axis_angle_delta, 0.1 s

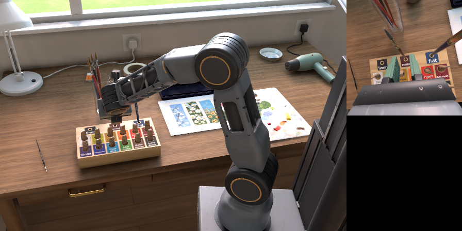R 456 -279 113, 18 -64 -74, -96 -28 1, 25. Base. Camera 256 614 794, 1 -79 -61, -100 -3 3

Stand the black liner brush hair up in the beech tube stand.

position: 0.0 0.1 0.0; gripper: 2.6
base: 0.0 0.0 0.0
